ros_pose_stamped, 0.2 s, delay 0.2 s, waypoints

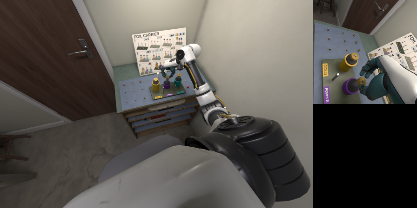R 513 -333 147, 0 1 -100, 79 61 1, 20, tips 12 30 124, 25 63 125, 6 66 125, -10 43 56, -22 42 51. Base. Camera 58 -35 672, 47 -22 -86, -42 -91 0
pose: {position: {x: 0.5131, y: -0.3331, z: 0.1475}, orientation: {x: -0.439, y: -0.898, z: -0.006, w: 0.001}}
gripper: {position: 0.0198}
thumb: {thumb_x: 0.0120, thumb_y: 0.0299, thumb_z: 0.1236}
index: {index_x: 0.0253, index_y: 0.0630, index_z: 0.1247}
middle: {middle_x: 0.0061, middle_y: 0.0665, middle_z: 0.1249}
ring: {ring_x: -0.0102, ring_y: 0.0431, ring_z: 0.0561}
little: {little_x: -0.0220, little_y: 0.0419, little_z: 0.0506}
base: {forward: 0.0000, left: 0.0000, turn_left: 0.000}

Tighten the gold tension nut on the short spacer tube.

pose: {position: {x: 0.5296, y: -0.2745, z: 0.1975}, orientation: {x: -0.393, y: -0.920, z: -0.002, w: -0.001}}
gripper: {position: 0.0369}
thumb: {thumb_x: 0.0137, thumb_y: 0.0206, thumb_z: 0.1235}
index: {index_x: 0.0249, index_y: 0.0727, index_z: 0.1248}
middle: {middle_x: 0.0061, middle_y: 0.0729, middle_z: 0.1251}
ring: {ring_x: -0.0102, ring_y: 0.0421, ring_z: 0.0606}
little: {little_x: -0.0215, little_y: 0.0398, little_z: 0.0552}
base: {forward: -0.0001, left: -0.0001, turn_left: 0.001}
